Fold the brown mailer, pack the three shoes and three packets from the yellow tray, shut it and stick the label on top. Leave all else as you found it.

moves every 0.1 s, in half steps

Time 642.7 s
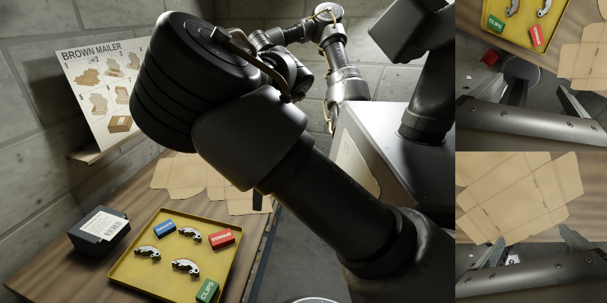C532 R524601477500600500516500599110e584514479 L519599361500600500515500599110e495516305

hold
L505502517511492496500e495502491
L511504544524478489500e480520484
L512504566536464483500e465538477
L513498574540458478500
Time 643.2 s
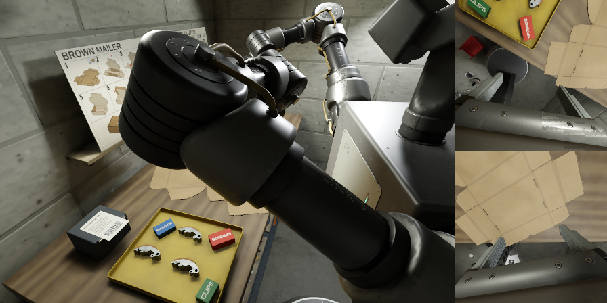C532 R524601477500600500516500599110e584514479 L521599370506598517499483599110e492520303

L511492573541456474500
L510486571541456471500
L505478568540452468500
L501472567540450465500
L495466562539450460500
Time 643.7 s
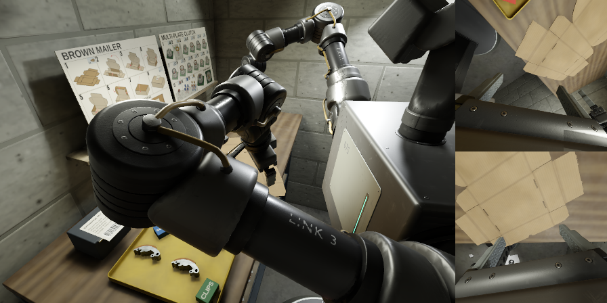C532 R524601477500600500516500599110e584514479 L523595386516584551456460580110e482533297

L490462558536450457500
L482458552534448453500
L476454547534448450500
L467454538534450450500
L461454533534450448500
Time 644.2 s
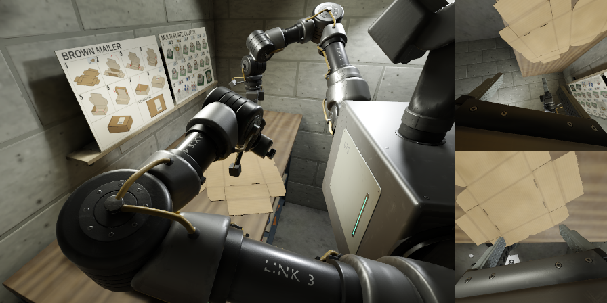C532 R524601477500600500516500599110e584514479 L517585398517559579415469542110e475550290

L452454526533448445500
L445454521531448441500
L437456512530450439500
L432462505530452439500
L421466497532450436500
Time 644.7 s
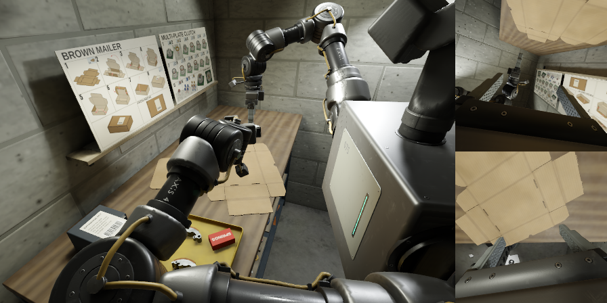C532 R524601477500600500516500599110e584514479 L503575401502532595401512499110e472567283

L417472488532450436500
L412478479532450436500
L410484472532452436500e504568465
L404492463534452435500e508568463
L402500456535452433500e510568462
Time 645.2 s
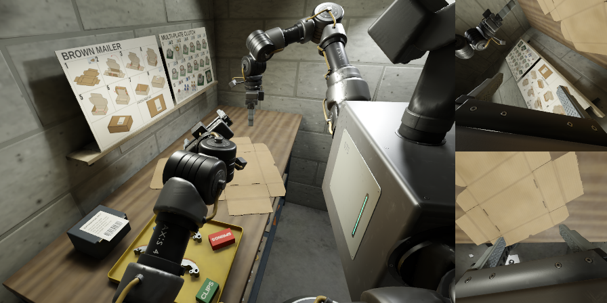C532 R524601477500600500516500599110e584514479 L481570395474512596428564473110e473583275

L402510446536452434500
L403518439536452434500
L403526429536452434500
L407534424538452436500
L410546417540450437500
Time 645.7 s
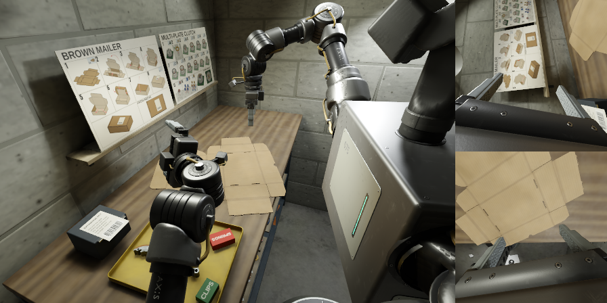C532 R524601477500600500516500599110e584514479 L458576379443507582485597481110e477599266

L415554410540450440500
L423562404539450441500
L428570397540448443500
L437576392541446445500e540562468
L444584387541444445500e547570476
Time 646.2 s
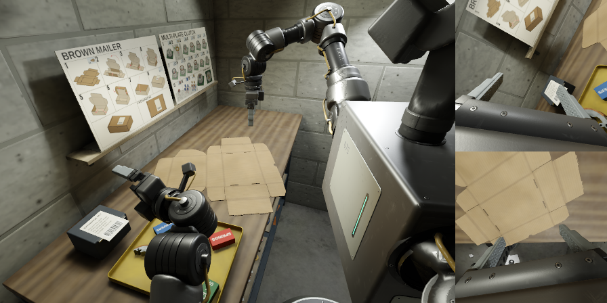C532 R524601477500600500516500599110e584514479 L440593355419518556533593518110e486616257

L455586383541442448500
L466592382540442450500
L479572407530454462500
L491540450516474480500
L497506485
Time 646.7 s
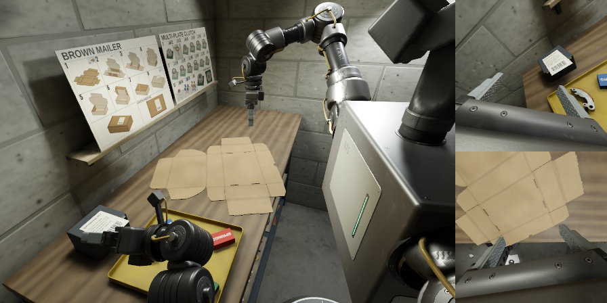C532 R524601477500600500516500599110e584514479 L434609335412533533546571553110e499633255

R500500500
hold
hold
hold
L502498501
L500498503
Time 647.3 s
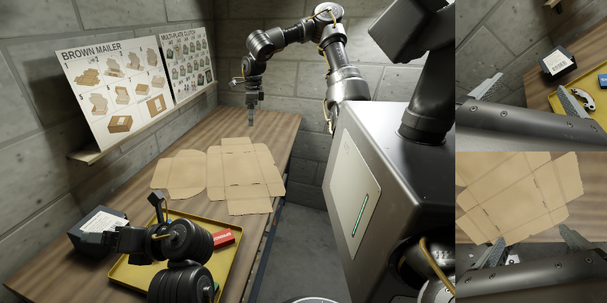C532 R524601477500600500516500599110e584514479 L434608335411533532546572553110e498632254

hold
hold
hold
R500498500 L501498498
R500490500e500492500 L501490498e503496505
R500476500e500476500 L500476500e502480504
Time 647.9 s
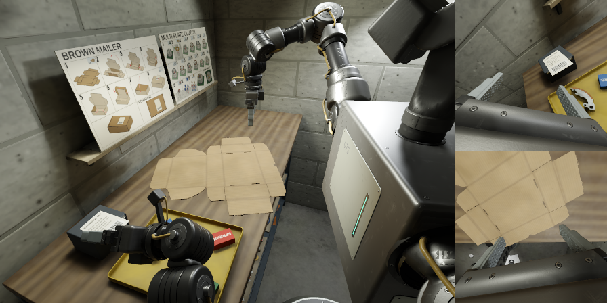C532 R524600477500600500516500599110e584513479 L434608335411533532546572553110e498632255

R500460500e500460500 L500460500e500462503
R501448498e501450498 L500446500e510468520
R501440498e502446497 L501440498e517476534
R500444500e502448497 L502444501e511468521
R500450500e500452500 L501450498e500454503
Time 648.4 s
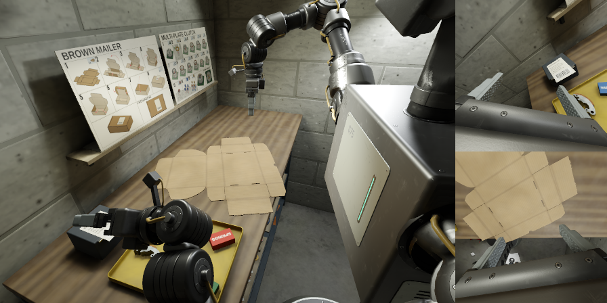C532 R524588477500600500516500599110e584502478 L434596335411533532546572553110e500625260

R500454500e500454500 L500454497e498450496
R500456500e500454500 L500454497e498450496
R500452500e500452500 L500452500e500454503
R501454498e500454500 L500454500e498452499
R501454498e500454500 L500454500e500452497
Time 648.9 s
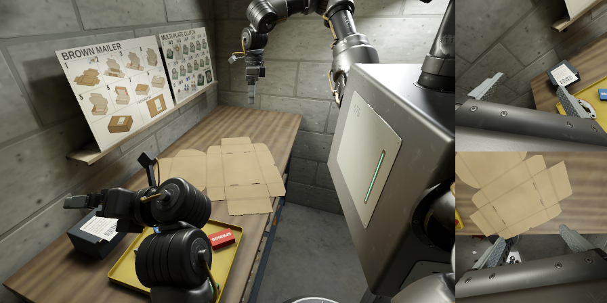C532 R524578477500600500516500599110e584491478 L434586335411533532546572553110e500614260

R500464500e498458503 L500464500e490438474
R500476500e498470506 L501476498e484438465
hold
hold
L499502502
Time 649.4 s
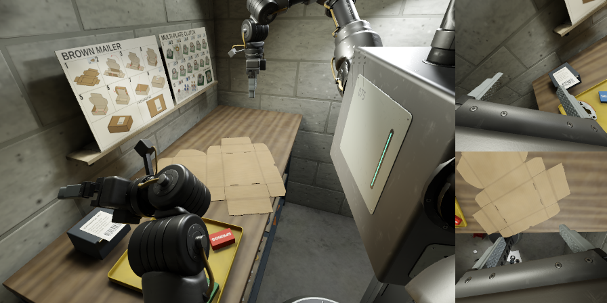C532 R524572477500600500516500599110e584485479 L434579335411533532546572553110e498603255

hold
hold
hold
R498502499499498502500
R493508499499494504500
R484516498495488509500
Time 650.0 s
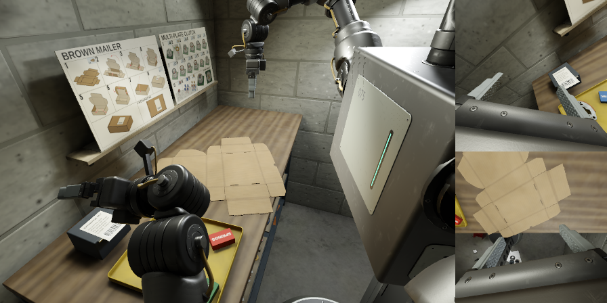C532 R523573477499600500514501599110e584486479 L434580335411533532546572553110e498603255

R475526496493482515500e511526519
R463534492490476523500e517538526
R454540487489472530500e522550530
R444544481489466537500e524566537
R433546475491464544500e526576538
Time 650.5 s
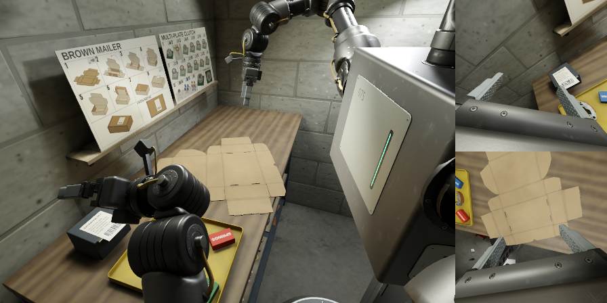C532 R514581475481598490493509599110e588495485 L434580335411533532546572553110e498604255

R422544467492462552500e526588541
R413538459491464559500e527600539
R406528451494466566500e526614538
R400518446496470573500e522626533
R395502443498476577500e516638528
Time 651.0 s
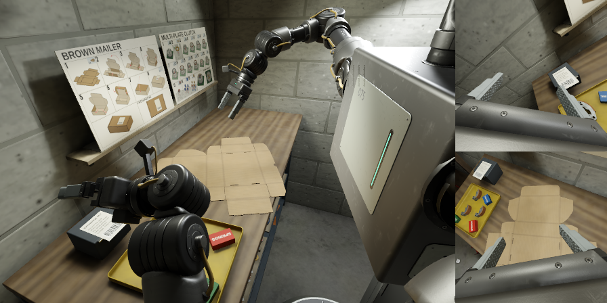C532 R493589465442578474461502592110e593519494 L434579335411533532546572553110e498603255

R396488444501486580500
R401472448501496580500
R410462452502508578500e494652498
R420454462501518572500e484648488
R431454471501528567500e474652475 Le500500500
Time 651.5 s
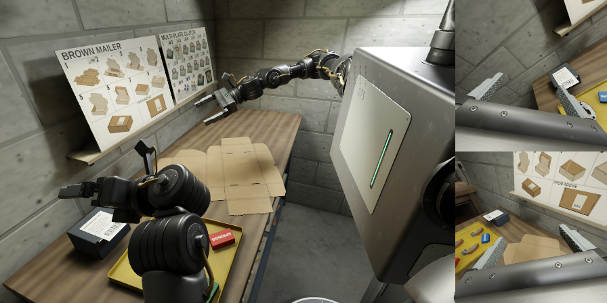C532 R471583453408530474466476591110e593554496 L434579335411533532546572553110e498603255

R445460482497536556500e467656461 L500500500
R459470491494542543500e460648451
R469486494488546531500e451646439
R477504494485548519500e442636429
R481526492482546504500e432624418
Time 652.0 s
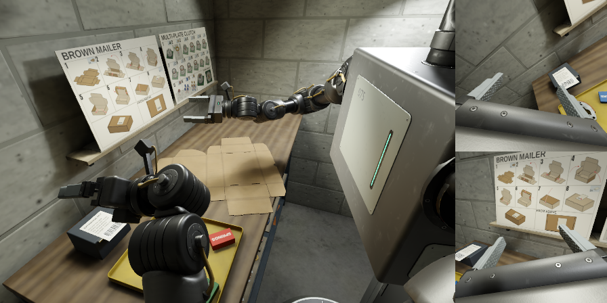C532 R462578451400499503503475597110e583588484 L434579335411533532546572553110e498604256

R478548485477544487500e420608414
R477568471474536475500e408588413
R477578449472526468500e400570414
R480582426473514463500e399552415
R484578404473504461500e402538418
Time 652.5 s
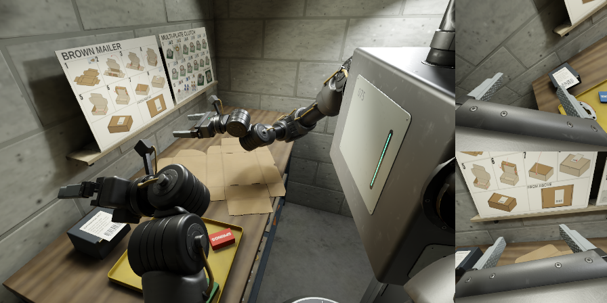C532 R456593442407520530529491595110e562608465 L434580335411533532546572553110e498604256

R488570389475494460500e408526420
R494560381477486464500e416516426
R499548382480482467500e424510435
R503538390484480472500e435502444
R503526403486480479500e447494451
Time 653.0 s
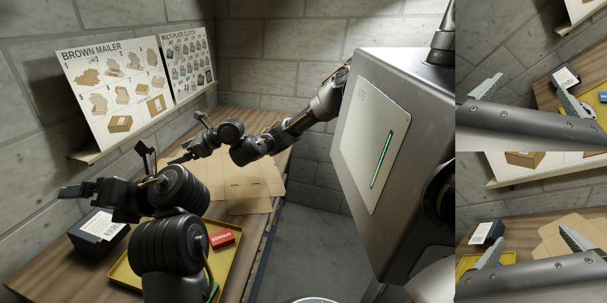C532 R455607415415550514517502598110e543611448 L434580335411533532546572553110e498603255

R507520417488482483500e457496461
R507512437490486487500e467496471
R506508457495490491500e479496481
R502504478e489496491
R501502493500498497500e497498498
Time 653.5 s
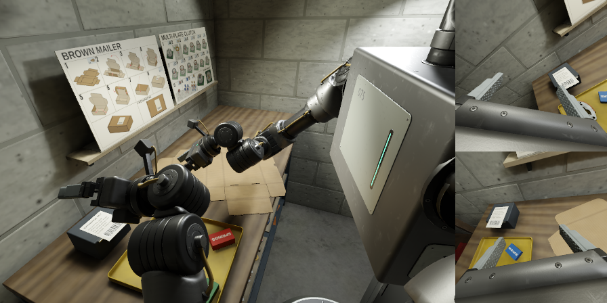C532 R456610401419558502507507600110e536610442 L434579335411533532546572553110e497603255

Re498500499
hold
hold
R500498500
R500492500e500494500 L500492500e503498502
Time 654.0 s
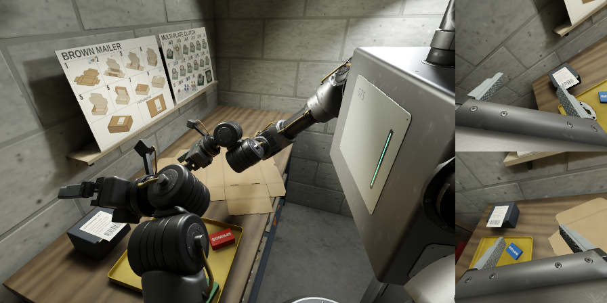C532 R456610401419559502507507600110e536610442 L434580335411533532546572553110e498603255

R500482500e500484500 L500482500e503486502
R502468501e501470498 L500468500e502470501
R503456500e500454503 L501456498e500460503
R503444500e494440513 L501444498e510468520
R501440498e491434518 L503442500e513474528
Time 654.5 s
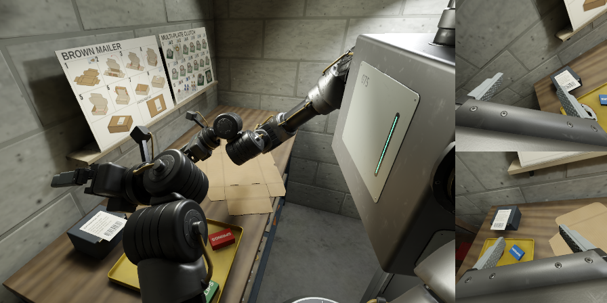C532 R456602401419559502507507600110e536602443 L434571335411533532546572553110e499597257

R500440500e492436517 L502442501e512472527
R500452500e499450502 L500450500e500454503
R500454500e501456496 L498454499e498448493
R501454498e501456496 L500454497e497448495
R501452498e500452500 L501452498e500454500
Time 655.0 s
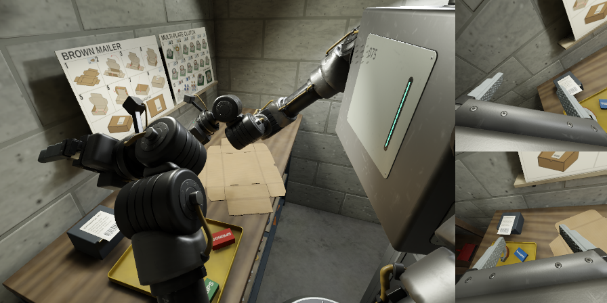C532 R456591401419559502507507600110e535589445 L434560335411533532546572553110e500588260

R500452500e499452502 L502452501e502454501
R502452501e499452502 L502452501e502456501
R500454500e500454500 L500454500e500452500
R501452498e500452500 L498452499e500454500
R501452498e501454498 L498452499e500450497
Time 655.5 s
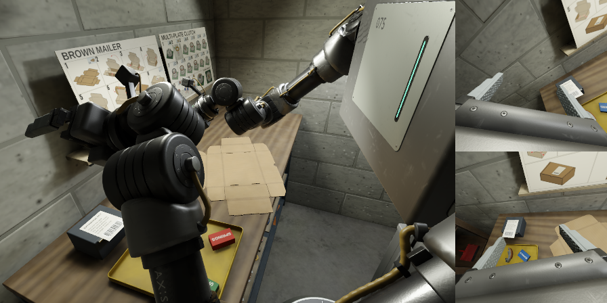C532 R456578401419559502507507600110e535578445 L434548335411533532546572553110e500577260

R500454500e501454498 L500454500e498450496
R500454500e500456497 L503454500e498450496
R500458500e503462490 L500458500e494444485
R500468500e510476477 L500468500e486432466
R501482498e509490479 L498482499e485448470
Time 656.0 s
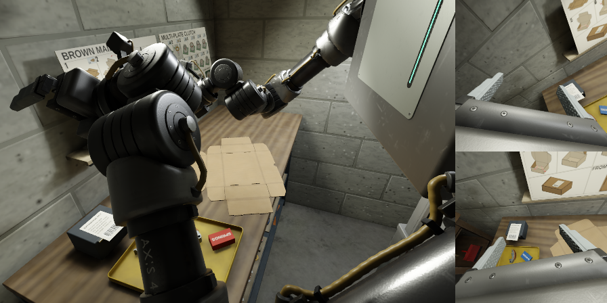C532 R456568401419559501507507600110e536568443 L434538335411533532546572553110e499564257

Re505496491 Le493478487
R500500500
hold
hold
hold
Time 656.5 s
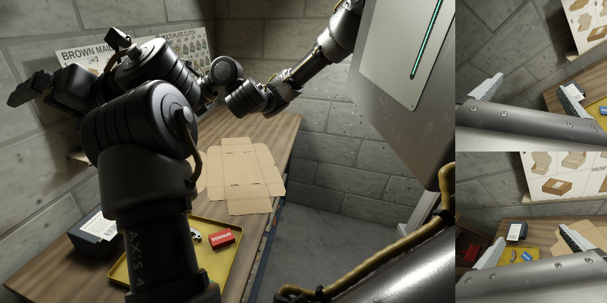C532 R456567401419559502507507600110e536568442 L434537335411533532546572553110e498561255

hold
Re518522484
Re535538472
Re544548463
Re543542465
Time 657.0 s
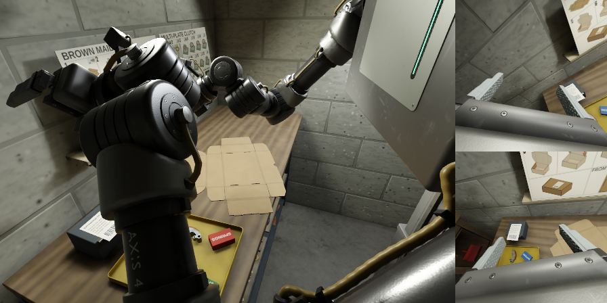C532 R456567401419559502507507600110e541573438 L434537335411533532546572553110e497560255

Re543540462
Re541538461
Re538534458
Re533532458
Re529526457
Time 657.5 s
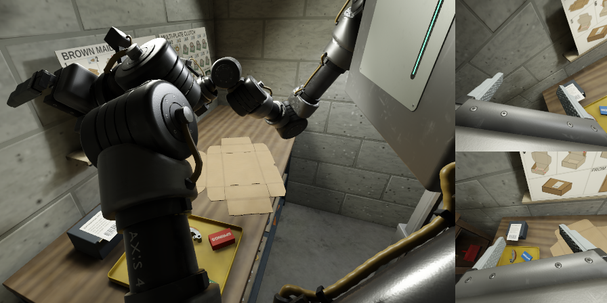C532 R456567401419559502507507600110e550582429 L434537335411533532546572553110e498560255

Re527524455
Re524520453
Re521520450
Re516516457
hold
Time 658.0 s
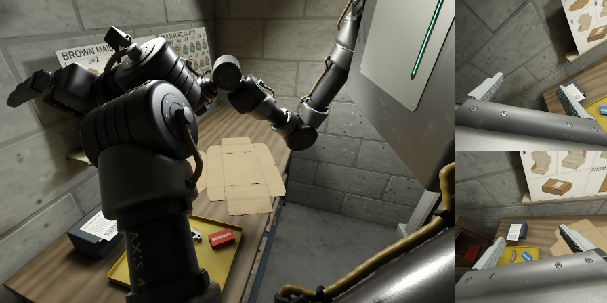C532 R456567401419559502507507600110e556586418 L434537335411533532546572553110e498561255

hold
L502500501
hold
hold
hold
B500500497
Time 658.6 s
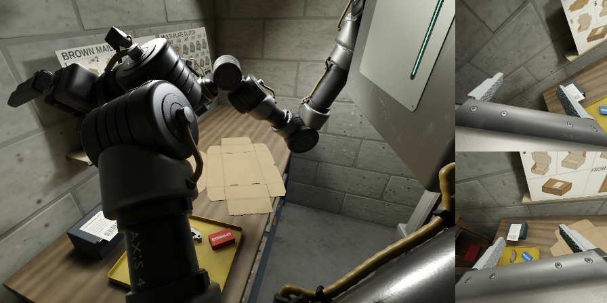C532 R456567401419559502507507600110e556587417 L434537335411533532546572553110e498561255

B500500492
B500500484
B500500477
B500500471
L500500503 B500500465
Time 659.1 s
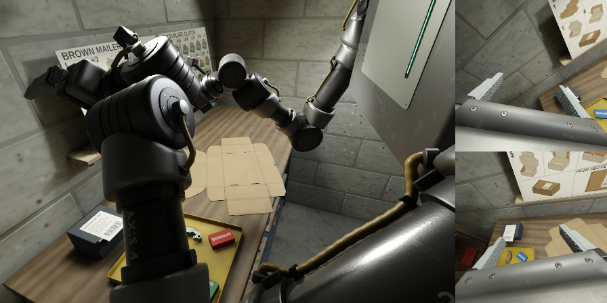C532 R460567409419559507513507599110e561587419 L435537345413533537549572550110e493561261

R502500501 B500500459
R502500501 B500500453
L500498503 B500500448
B500500443
R502500501 B500500437
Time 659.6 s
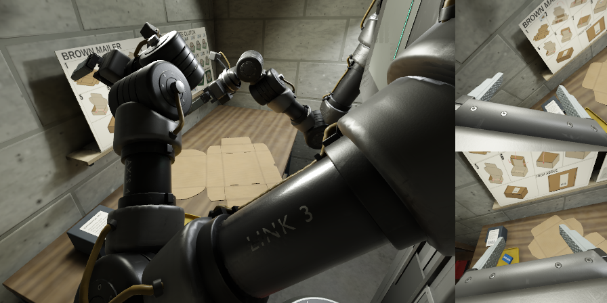C532 R473567428421559518527507596110e576587423 L438537368420533550556572542110e482560280

L502500501 B500500433
B500500428
R502498501 B500500425
L503500500 B500500420
L503500502 B500500419
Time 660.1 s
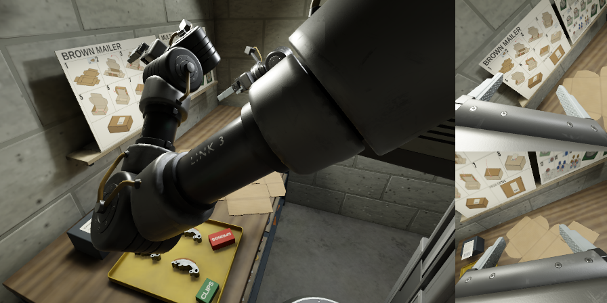C532 R503567458429559539553507585110e598587424 L453537410437533570565572525110e471560310

B500500414
B500500414
B500500412
B500500409
B500500410
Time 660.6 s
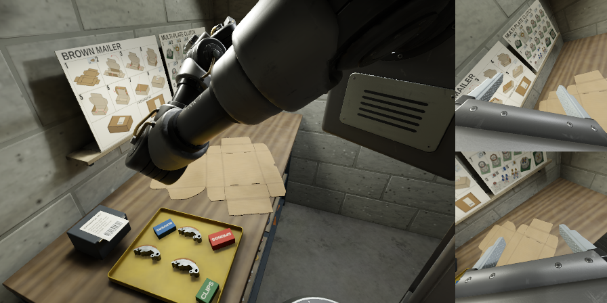C532 R546567480445559559576507564110e626587419 L483537450461533586570572504110e469560349

B500500409
B500500409
B500500409
B500500411
B500500412
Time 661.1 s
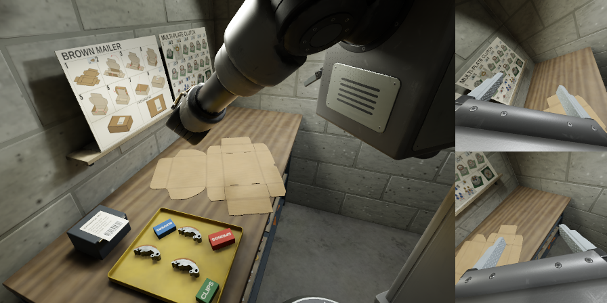C532 R594567488466559573593507537110e650587404 L525537480490533594567572482110e480560388

R501500498 B500500414
B500500416
B500500420
B500500423
B500500427
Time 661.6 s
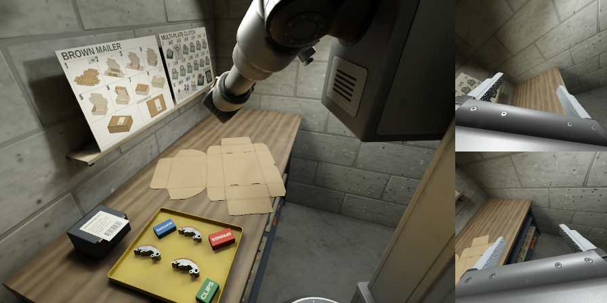C532 R638567482489559580599507509110e668587385 L570537493518533593559572463110e500560419

B500500431
B500500436
L498500499 B500500441
R497498500 B500500446
B500500451
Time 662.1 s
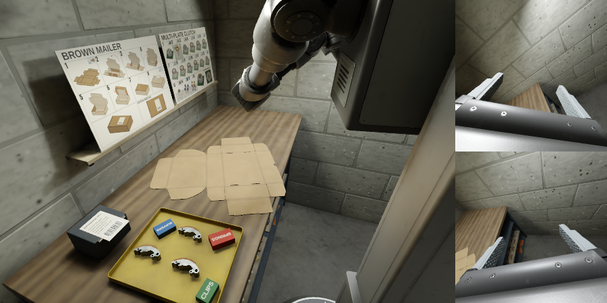C532 R670567468507559581599507486110e677587367 L606537495538533586549572451110e520560438

L497498500 B500500457
B500500464
B500500469
R497500500 L497500500 B500500475
L497500500 B500500482
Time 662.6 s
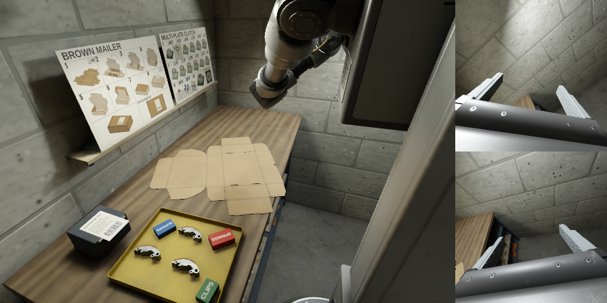C532 R686567458517559579596507474110e681587357 L625537492549533581543572445110e534560446

R498500503 L496500499 B500500489
hold
B506500499
B517500500
B530500500
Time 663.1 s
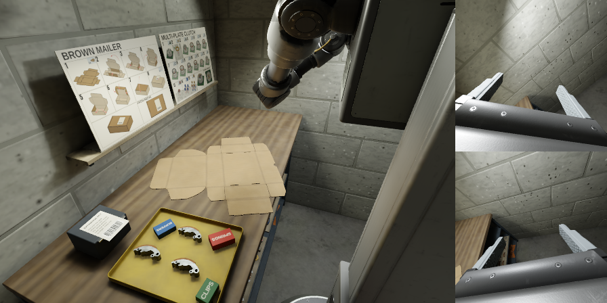C532 R688566457519558579596507472110e683587358 L629536492550533580542572444110e538561449

B541500501
B551500501
B559500500
B565500500
B569500500
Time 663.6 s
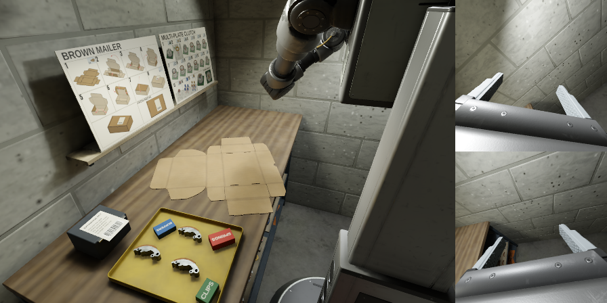C532 R698567483519559579596507472110e693587382 L638537518550533580542572444110e547561474

B569500500
B568500499
B564500499
B559500499
B550500500
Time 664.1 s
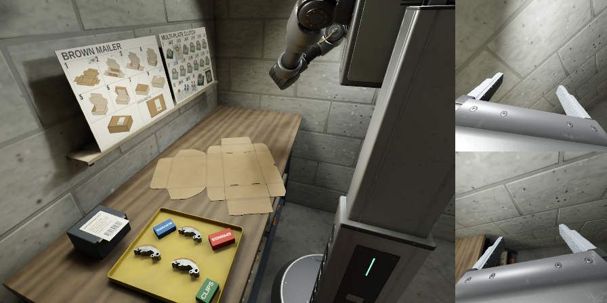C532 R711568515519559578596507472110e705587413 L651537550550533580542572444110e559561505

B539500500
B528500500
B516500500
B505500502
B500500506
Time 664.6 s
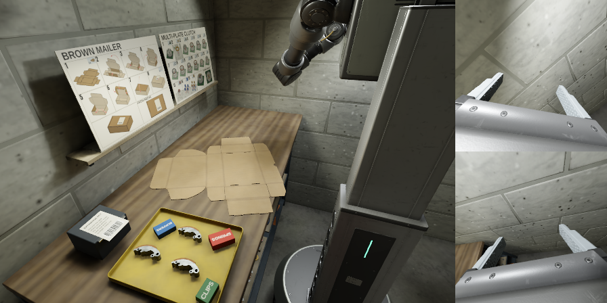C532 R716568527519559578596507472110e709587425 L656537562550533580542572444110e564561517

B499500512
B500500520
R499502504 L498502506 B500500528
B500500535
B500500541
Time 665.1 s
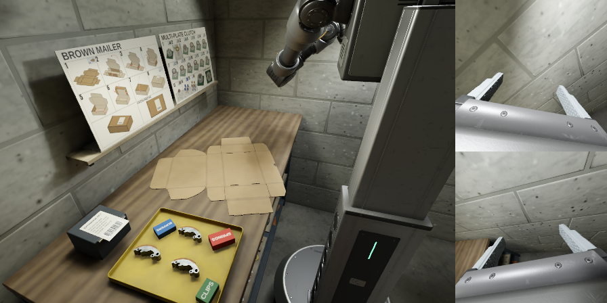C532 R706568533513559580598507479110e708587432 L643537564544533583546572447110e555561511

R497498498 B500500546
L498498496 B500500552
L498500499 B500500559
B500500565
B500500569
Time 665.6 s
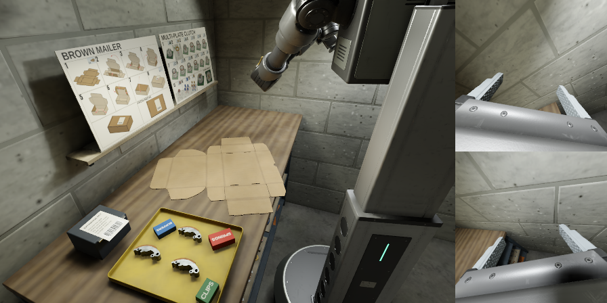C532 R679567547497559581600507498110e702586448 L612537565527533590555572457110e536561497

R497498500 B500500573
L497498498 B500500577
B500500582
R498500499500498500500 B500500583
B500500585
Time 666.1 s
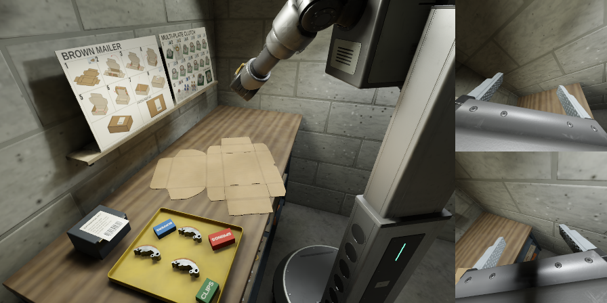C532 R638567557475559577596507526110e686587468 L569537556502533594565572474110e515562470

B500500589
B500500590
B500500592
B500500591
B500500590
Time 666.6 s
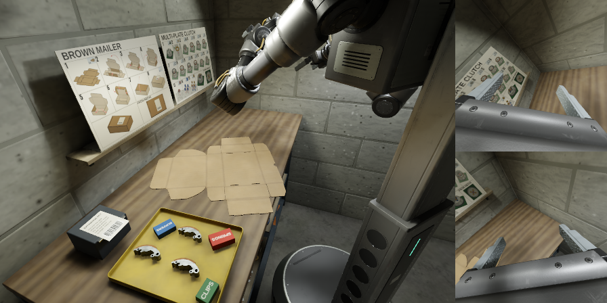C532 R589567555452559565583507556110e662587484 L524537532472533590570572495110e500562433

B500500588
B500500587
B500500586
B500500582
B500500580
